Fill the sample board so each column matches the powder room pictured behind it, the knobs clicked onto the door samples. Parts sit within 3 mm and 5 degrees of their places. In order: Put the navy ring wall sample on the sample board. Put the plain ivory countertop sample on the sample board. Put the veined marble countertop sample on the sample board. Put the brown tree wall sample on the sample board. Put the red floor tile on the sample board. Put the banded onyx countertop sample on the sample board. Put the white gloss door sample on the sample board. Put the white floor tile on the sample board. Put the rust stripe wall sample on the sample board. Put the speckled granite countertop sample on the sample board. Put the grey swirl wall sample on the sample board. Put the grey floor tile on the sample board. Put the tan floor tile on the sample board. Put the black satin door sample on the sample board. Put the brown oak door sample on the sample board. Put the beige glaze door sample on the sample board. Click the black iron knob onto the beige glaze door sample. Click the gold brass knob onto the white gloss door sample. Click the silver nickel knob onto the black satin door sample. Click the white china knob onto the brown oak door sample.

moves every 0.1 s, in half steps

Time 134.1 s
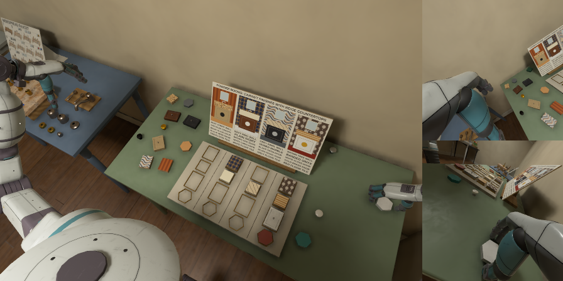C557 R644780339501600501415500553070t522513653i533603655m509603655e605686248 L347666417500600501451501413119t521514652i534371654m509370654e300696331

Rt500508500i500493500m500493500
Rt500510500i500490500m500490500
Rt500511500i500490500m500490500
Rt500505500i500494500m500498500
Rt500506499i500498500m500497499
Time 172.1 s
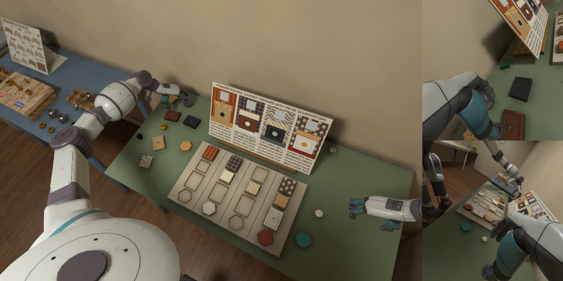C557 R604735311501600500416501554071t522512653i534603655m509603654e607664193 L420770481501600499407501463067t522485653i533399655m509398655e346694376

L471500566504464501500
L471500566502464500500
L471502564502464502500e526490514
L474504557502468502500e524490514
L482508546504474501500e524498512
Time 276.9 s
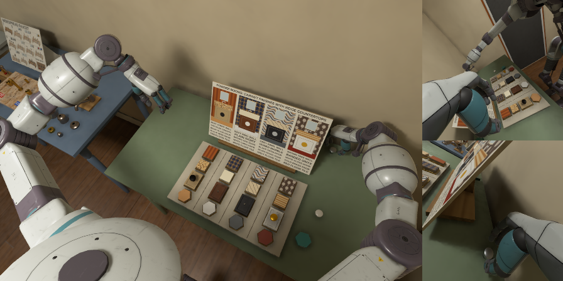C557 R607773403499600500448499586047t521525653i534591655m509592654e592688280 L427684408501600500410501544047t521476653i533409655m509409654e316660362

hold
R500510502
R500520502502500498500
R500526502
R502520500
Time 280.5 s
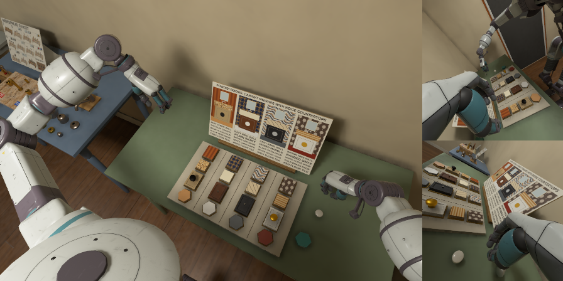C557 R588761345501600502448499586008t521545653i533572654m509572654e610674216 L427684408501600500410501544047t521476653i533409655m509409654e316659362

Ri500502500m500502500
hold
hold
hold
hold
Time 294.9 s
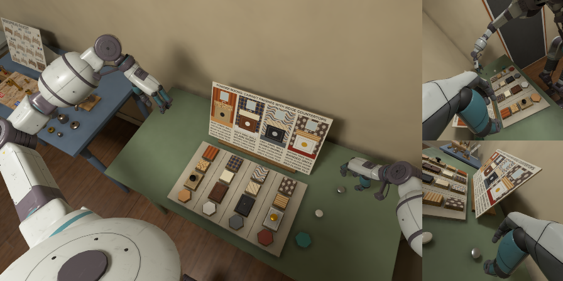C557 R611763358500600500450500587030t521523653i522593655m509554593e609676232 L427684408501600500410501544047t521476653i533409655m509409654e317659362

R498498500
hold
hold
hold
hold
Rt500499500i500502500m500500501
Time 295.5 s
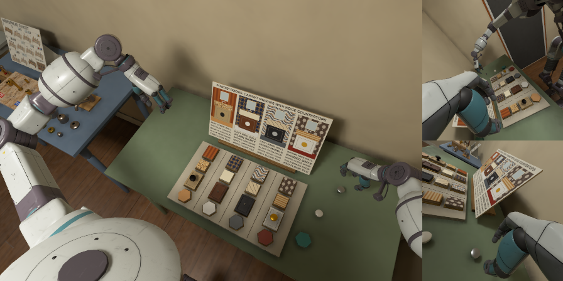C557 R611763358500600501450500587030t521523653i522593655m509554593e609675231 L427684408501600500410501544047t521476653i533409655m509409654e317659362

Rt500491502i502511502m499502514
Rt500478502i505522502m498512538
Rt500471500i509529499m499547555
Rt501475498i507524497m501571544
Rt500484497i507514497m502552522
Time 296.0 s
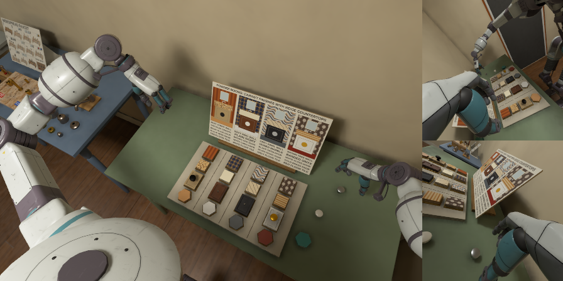C557 R611763358500600501450500587097t521493654i530624655m507597652e609675231 L427684408501600500410501544047t521476653i533409655m509409654e317659362

Rt500493498m502529502
Rm501512499
hold
R500502500t500503501i500494501m500495500
R498504498t500506501i500491501m500488500
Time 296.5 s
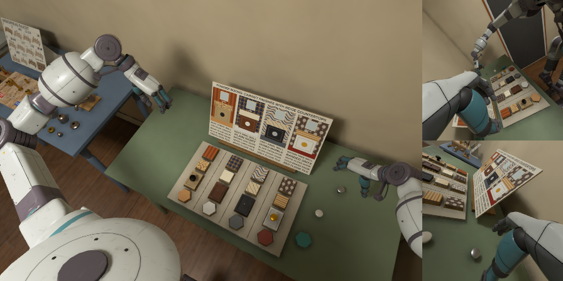C557 R611763358500600501450500587119t521487652i534628654m509627655e609675231 L427684408501600500410501544047t521476653i533409655m509409654e317659362

R496506497t500509501i500489500m500489500
R494506497t500510501i500490500m500491500
R494506497t500510500i500490500m500491500
R496506497t500511500i500490500m500490500
R496508499t500510500i500490500m500489500
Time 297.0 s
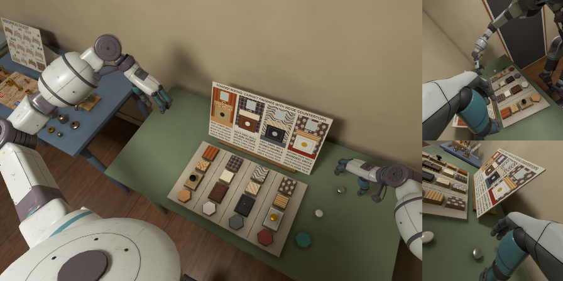C557 R610765358500600501450500587086t522503654i534610655m509609655e609676231 L427684408501600500410501544047t521476653i533409655m509409654e317659362

R494508499500498500500t500510500i500490500m500489500
R492508497t500510500i500489500m500489500
R492510497t500510500i500489500m500489500
R493512495t500509500i500495500m500495500
R492510497t500509500i500495500m500496500
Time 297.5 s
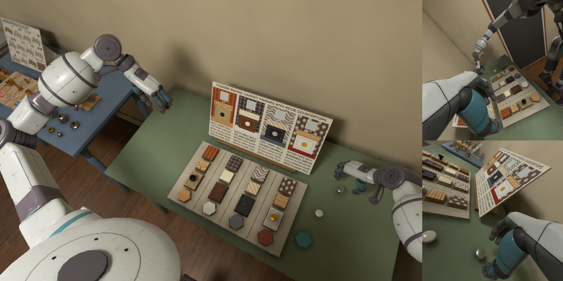C557 R608767357500600500449500586055t522518654i534594655m509593655e609677230 L427684408501600500410501544047t521476653i533409655m509409654e317659362

R492510497t500505499i500495499m500495499
R492510497500498500500t500499500i500498500m500498500
R495510495t499500500
R494510497t500503500i500499500m500499500
R494510497t501514498i499494499m500495498
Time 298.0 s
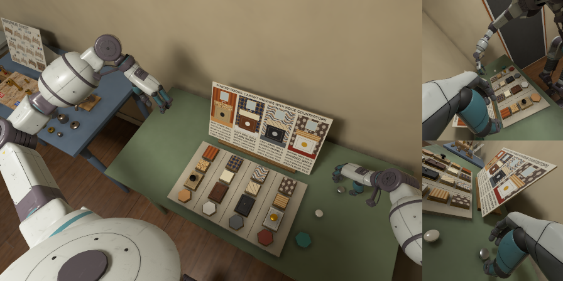C557 R606770356500600501449500586048t521523653i534591655m509590654e609678230 L427684408501600500410501544047t521476653i533409655m509409654e317659362

R496508497t500501500i500499500m500501500
R496506497t500498500i500502500
R496506499
R496506499
R496506499
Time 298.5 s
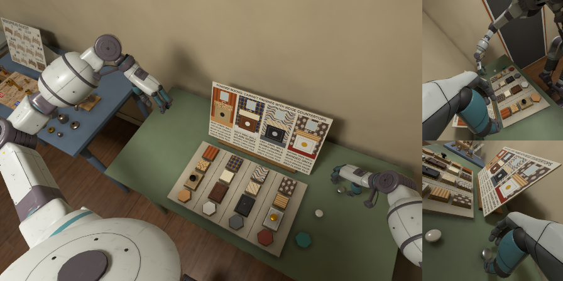C557 R605772355500600501449500586046t521525653i533591654m509591654e609679230 L427684408501600500410501544047t521476653i533409655m509409654e317659362

R496506497
hold
hold
hold
R500510500502498500500
R502520500e499506508
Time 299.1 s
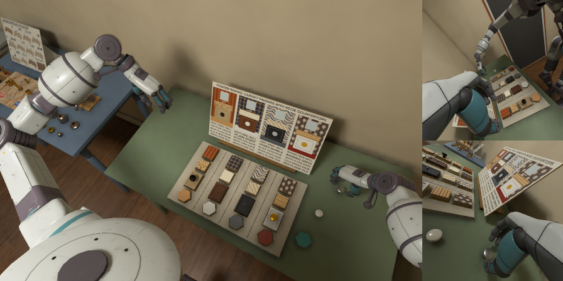C557 R605773355500600501448499586046t521525653i533591654m509591654e609679229 L427684408501600500410501544047t521476653i533409655m509409654e317659362

R502526500e498506510
R502520502
R498514498
hold
R500500500
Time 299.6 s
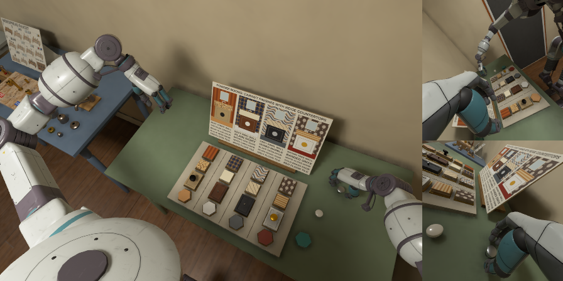C557 R605777355500600501448499585046t521525653i533591654m509591654e609681231 L427684408501600500410501544047t521476653i533409655m509409654e317659362

hold
Rt500501500i500499500m500498500
Rt500505500i500496500m500495500
Rt500508500i500492500m500492500
Rt500511500i500490500m500490500
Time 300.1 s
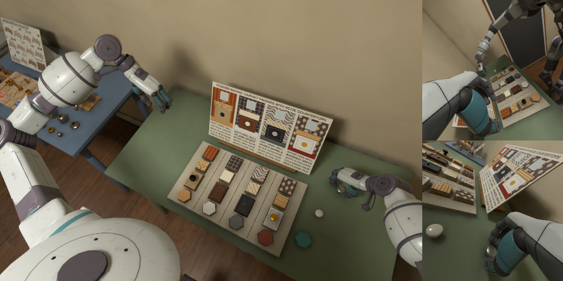C557 R605778355500600501448499585037t522529653i533587654m509586654e609681231 L427684408501600500410501544047t521476653i533409655m509409654e317659362

Rt500510500i500489500m500489500
R500502500t500509500i500494500m500495500
Rt500497500i500501500m500495500
Rt501509497i499496498m500495497
R500500500t502522493i498489497m499490495
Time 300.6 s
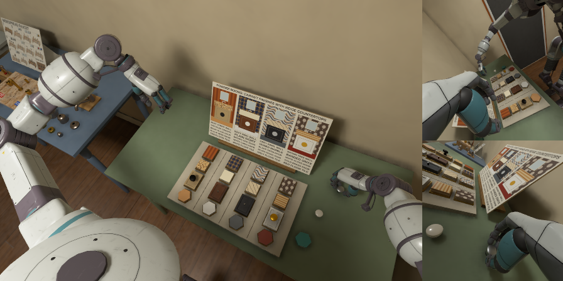C557 R605778355500600501448499585022t522535653i533579654m509577655e609681231 L427684408501600500410501544047t521476653i533409655m509409654e317659362

R500486500t502524492i499488497m499490495
R498468500t502521493i499490497m499491496
R488450498t502522493i498488496m500489496
R472442495
R446442495t502523493e505468481
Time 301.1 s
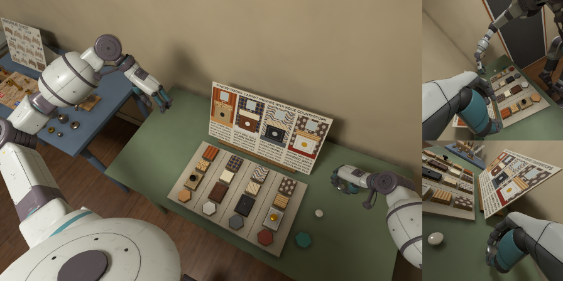C557 R602768355500600502448499585019t522538652i534578654m509577654e609677228 L427684408501600500410501544047t521476653i533409655m509409654e317659362

R422456491t502526491i498486496m499487495e505470483
R405472488t502529490i498485495m499486494e504476487
R397486487t502529489
R394494488t502528490
R395498486t502527490m499487494
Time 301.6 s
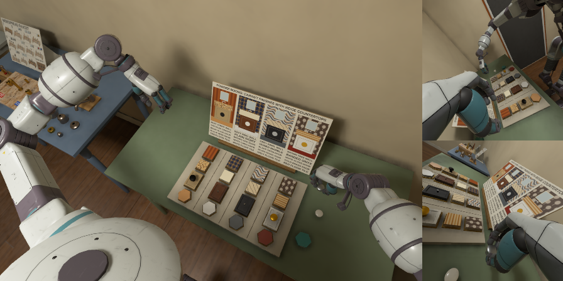C557 R577761352501600501448499585018t522538652i534578654m509576654e610672224 L427684408501600500410501544047t521476653i533409655m509409654e317660362

R395500486
R395500486t502526491i498487496e500498514
R394500488e499498520
R394500488500498502500t502524492m500488495e498504524
R394498488
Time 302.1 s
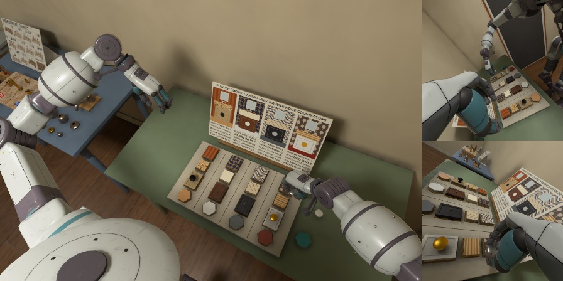C557 R549761348500600501448499585018t522538652i534577654m508576654e610672228 L427684408501600500410501544047t521476653i533409655m509409654e317659362

R395502486
R395500486t502523492
R395500486i497488496m499489495
R395500486e492526545
R397502487
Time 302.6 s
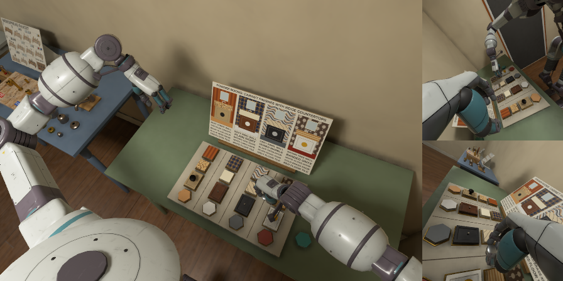C557 R521762343500600501448499585019t522538652i533578654m508576654e608678238 L427684408501600500410500544047t521476653i533409655m509409654e317659362

R406504490
R420508491
R444512493
R466514494
R484510497
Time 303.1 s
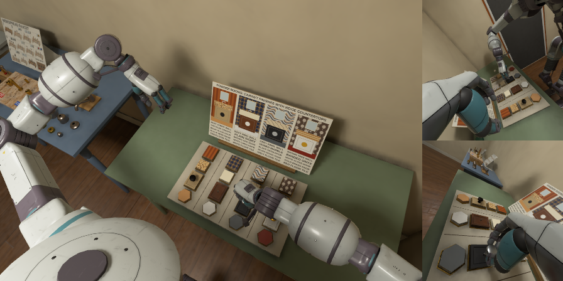C557 R502764341500600501447499585019t522538652i533578654m508576654e605687248 L427684408501600500410501544047t521476653i533409655m509409654e317659362

hold
hold
hold
R502502498500500502500
R503504496
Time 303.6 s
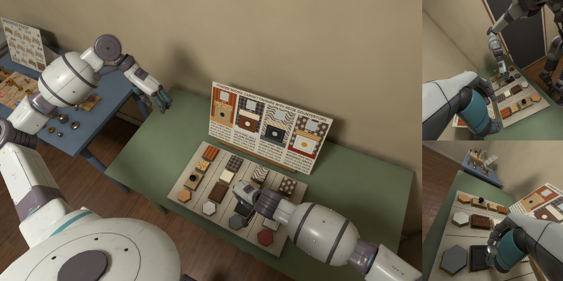C557 R502765341499600501447498585019t522538652i533578654m508576654e605687247 L427684408501600500410501544047t521476653i533409655m509409654e317659362

R503506496500500502500
R500506498
R500506500
R500506500t501524492i498487495
R500508500
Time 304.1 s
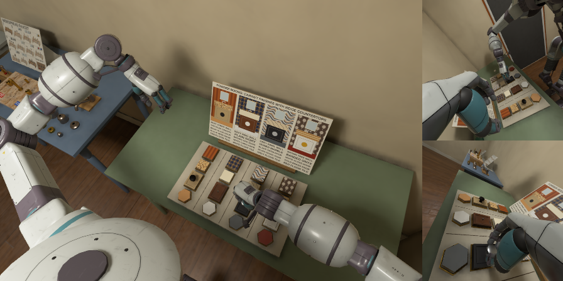C557 R502767340498600501447498585019t522538652i533578654m508576654e605688247 L427684408501600500410501544047t521476653i533409655m509409654e317659362

R500508500
R500506500
hold
Rt501525491i498486496m500488495
hold
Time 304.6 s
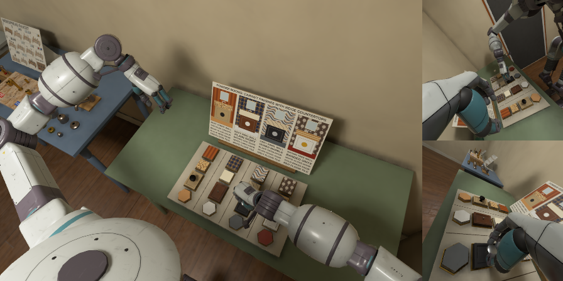C557 R502768340498600501447498585019t521538652i533578654m508576654e605689247 L427684408501600500410501544047t521476653i533409655m509409654e317659362

R500500500
R500504500e500496502
R500510500e500500502
R500512500t502524492i498487495e500504500
R500514498e498508500
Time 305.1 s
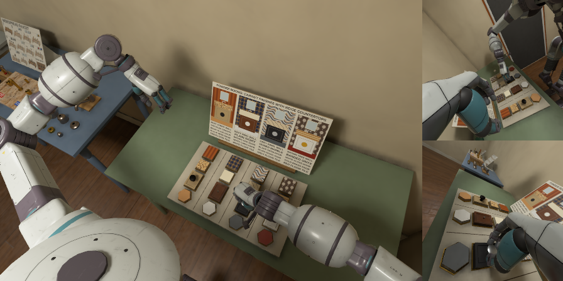C557 R502769341498600501447498585019t521538652i533577654m509576654e604689247 L427684408501600500410501544047t521476653i533409655m509409654e317659362

R500516500e498508500
R500520500e498510500
R502524498t502526491i498487496e498512500
R502524498t504528490m500487495e498512500
Rt504529490i498486496e498512500
Rt504530489m499486494
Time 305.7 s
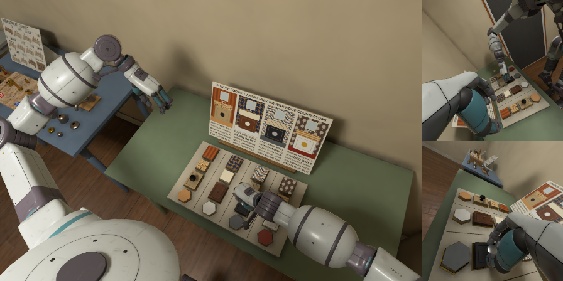C557 R502769341498600502447497585018t521538652i534577654m509576653e604689247 L427685408501600500410501544047t521476653i533409655m509409654e317660362

R500518498
R500510500
R502504500
R502498500
R500496500t503528490
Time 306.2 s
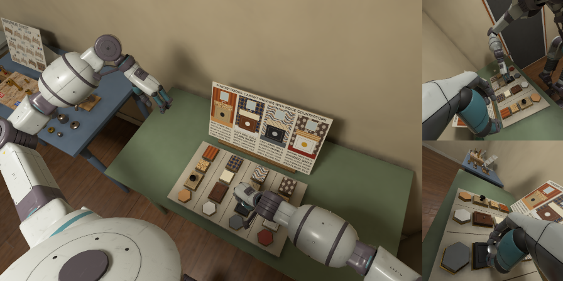C557 R502769341498600501447498585018t521538652i534577654m508576654e605689247 L427685408501600500410501544047t521476653i533409655m509409654e317660362

R500494500t503527491i497487496m500487495
Rt503526491
Rm500488495
Rt503524492i498487496
Ri498488496
Rt502518495i499491497m500491496
R500504500t500506499i499497499m500497499
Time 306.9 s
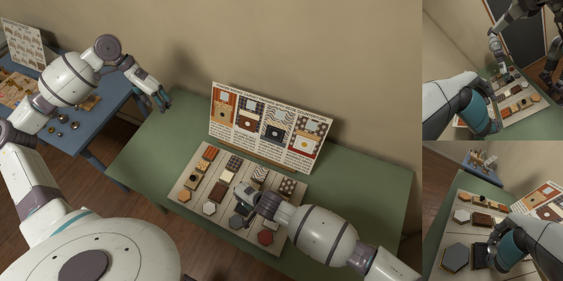C557 R502768341498600501447498585019t521538653i534577654m509576654e605689247 L427684408501600500410501544047t521476653i533409655m509409654e317660362

R500506500t499500500i500501500m500501500
Rt500500499
Rt500500499i500501500m500501500
R500502500i500501500m500501500
Rt500498500i499503500m500503500
Rt500494500i499508500m500508500
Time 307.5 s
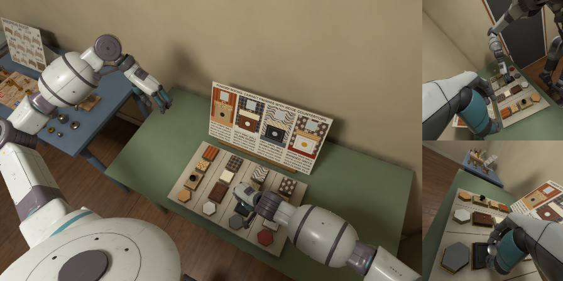C557 R502769341498600501447498585026t521534652i533581655m509580654e604689247 L427684408501600500410501544047t521476653i533409655m509409654e317660362

R500498500t500489501i500510500m500511500
R500486500i500509500m500510500
R500470500t500495501
R504462499i500502500e507474497
R509462497e510470491
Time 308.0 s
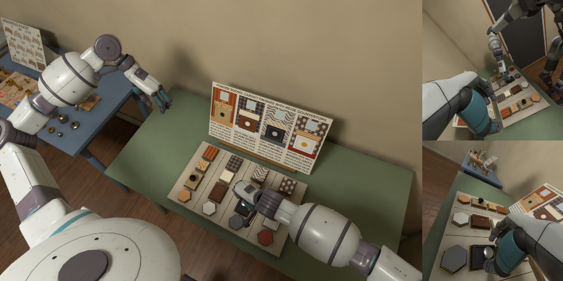C557 R503763340498600501447498585047t521524654i533591655m509591654e605686246 L427684408501600500410501544047t521476653i533409655m509409654e317660362

R529468497e512468478
R550478492e513466460
R575486488e514462441
R589492487500502498500e514462431
R598498484
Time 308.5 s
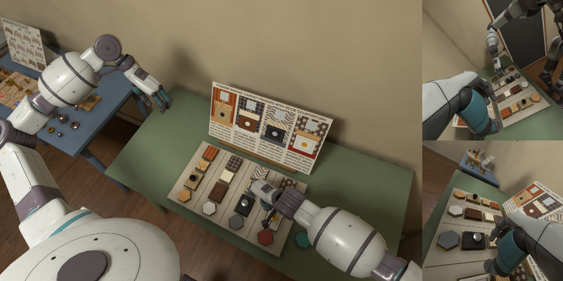C557 R520758338499600501448498585047t521525654i533591655m509592654e609677234 L427684408501600500410501544047t521476653i533409655m509409654e317659362

R600498484
R602500487
R602500487
R602500487
R602500485e498478451
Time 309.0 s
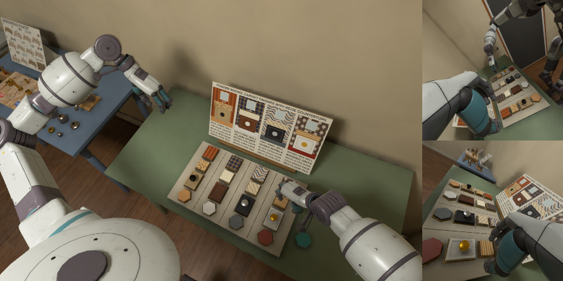C557 R548758334499600502448498585047t521525654i533591655m509592654e610671216 L427684408501600500410501544047t521476653i533409655m509409654e316659362

R600502484e497480457
R600506484
R596518486
R589530487
R568544491
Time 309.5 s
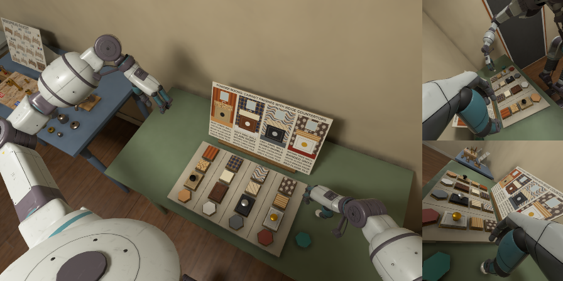C557 R573762331499600502448498585047t521525654i533591655m509592654e609669206 L427684408501600500410501544047t521476653i533409655m509409654e316659362

R548552494498502498500
R523550496
R508540499e502506512
R500522500
hold
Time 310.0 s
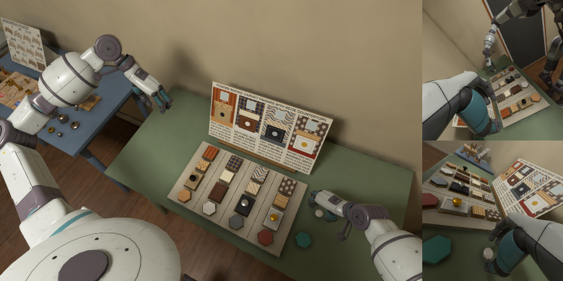C557 R577772331500600501449499586047t521525654i533591655m509592654e609671208 L427685408501600500410501544047t521476653i533409655m509409654e317660362

hold
hold
R498512500500498500500
R498522500
R500526500
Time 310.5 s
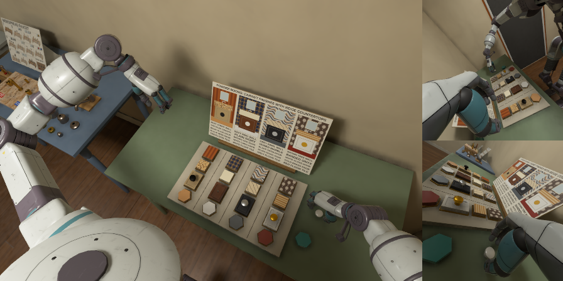C557 R577775330500600501448499585047t521525654i533591655m509592654e609672208 L427684408501600500410501544047t521476653i533409655m509409654e317659362

R500522500
R500514500
hold
hold
hold
Rt500504500i500498500m500498500
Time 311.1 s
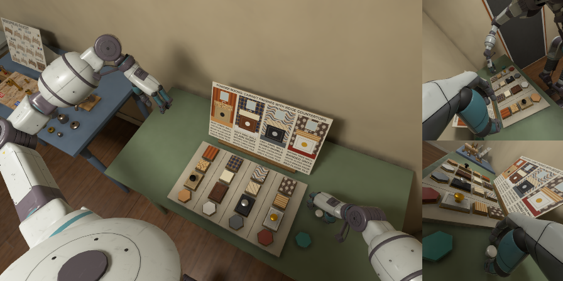C557 R577778331500600501448499585047t521525654i533591655m509591654e609673209 L427684408501600500410501544047t521476653i533409655m509409654e317659362

R500502500t500507500i500494500m500495500
Rt500510500i500491500m500492500
Rt500511500i500490500m500490500
Rt500511500i500490500m500489500
Rt500504500i500494500m500495500
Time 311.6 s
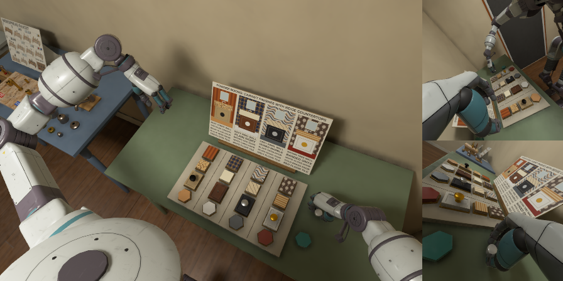C557 R577778331500600501448499585022t521537654i534580655m509580655e609673209 L427684408501600500410501544047t521476653i533409655m509409654e317659362

Ri500498499m500500499
R500498500t502513496i499494498m500495498
R500486500t503524492i499490497m500490496
R500470500t503528490i498487496m500488495
R494450501t502525491i498486495
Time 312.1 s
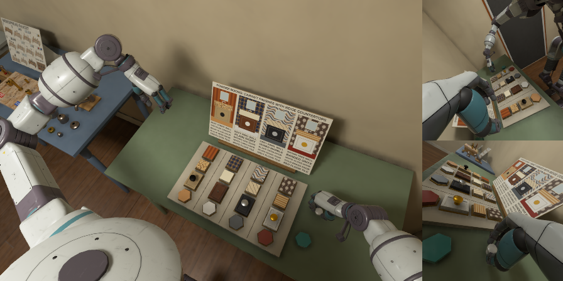C557 R577774331500600501448499585019t522540653i534579655m509579654e609672208 L427684408501600500410501544047t521476653i533409655m509409654e317660362

R481438503t502525491i498485495m499487495
R462434510e502476498
R440440516
R421456523
R406474527
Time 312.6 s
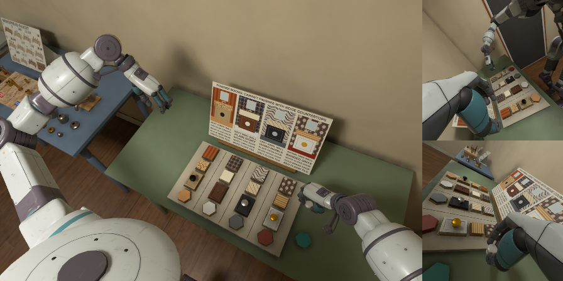C557 R562759334500600501448499585019t521540653i535578654m508579654e610668209 L427684408501600500410501544047t521476653i533409655m509409654e317659362

R400490528
R400496526e504506560
R400500526
R398498526
R398500528
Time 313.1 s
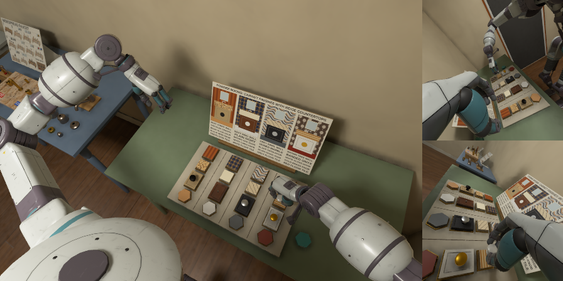C557 R535758341500600500448500585019t521540653i535578654m508579654e610671225 L427684408501600500410500544047t521476653i533409655m509409654e317660362

R400500526t503524492
R400500526e488524581
R400500528e486524585
R398500528e481530588
R398500526e475536587
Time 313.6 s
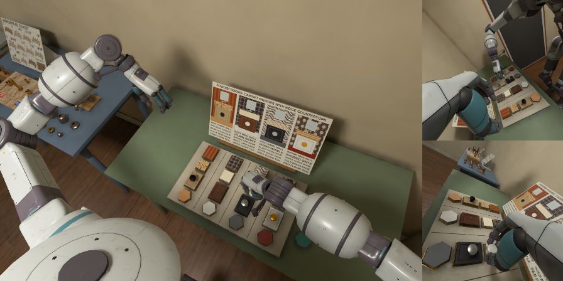C557 R508758348500600500448500585019t522540653i535578654m508579654e607678248 L427685408500600500410500544047t521476653i533409655m509409654e317660362

R400500526e471536588
R400500528t502523492i497487496m500489495e465536589
R398504526e458540590
R402504526e455538588
R413514522e455538576
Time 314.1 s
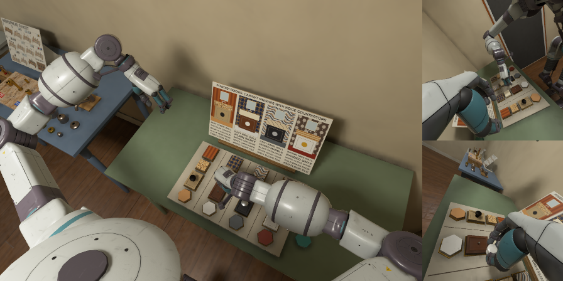C557 R482759354499600500448500585019t522539653i534579654m509579654e596688272 L427685408500600500410500544047t521476653i533409655m509409654e317659362

R428520518
R455526513
R479530505
R494520499
hold
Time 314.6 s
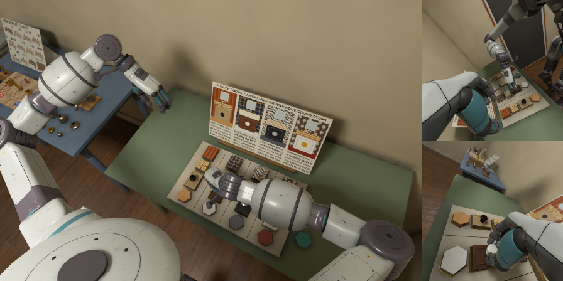C557 R473765356499600500448499585019t522539653i534579654m509579654e589696281 L427684408501600500410501544047t521476653i533409655m509409654e317659362

hold
hold
R502504498
R503506496502500502500
R503508496
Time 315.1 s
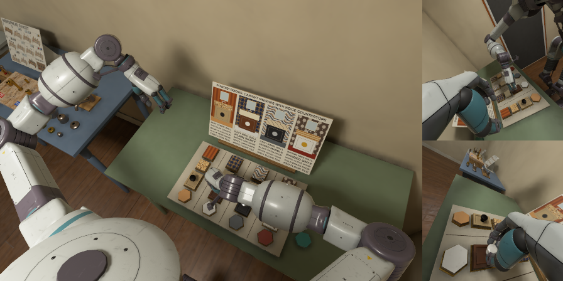C557 R473766356498600501448498585019t522539653i534579654m509579654e590697279 L427685408501600500410501544047t521476653i533409655m509409654e316659362

R502506498
R500506500
R498508500
R498510500
R500508500
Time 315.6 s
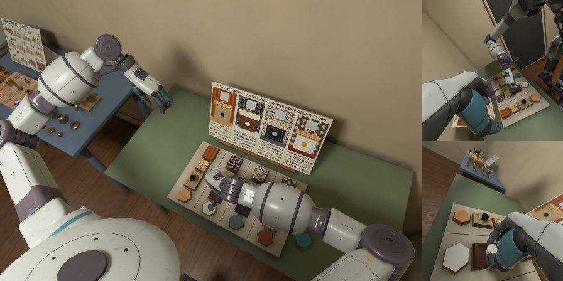C557 R473768356498600501448498585019t522539653i534578654m509579654e590698278 L427684408501600500410501544047t521476653i533409655m509409654e317659362

R500506500
hold
R500500500
hold
R500500500
R500504500
R500510500
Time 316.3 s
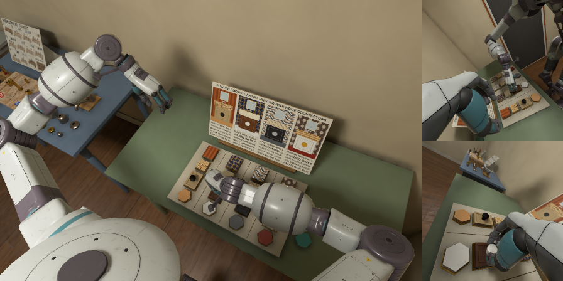C557 R473768356498600501448498585019t522539653i534578654m509579654e589699278 L427684408501600500410501544047t521476653i533409655m509409654e317659362

R500514500
R500514500
R500518500t502525492i497486496m500489496
R500522500498500500500e498504502
R502524500t503526491m500488496
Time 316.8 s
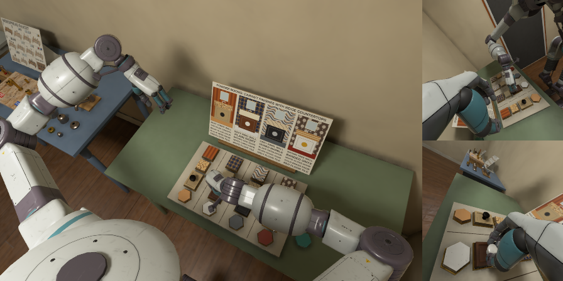C557 R473770356498600502448498585019t521539653i534578654m509578653e589699278 L427684408501600500410500544047t521476653i533409655m509409654e317659362

R502528500t503527491i498487496m499488496
hold
hold
R502520500
R502512500
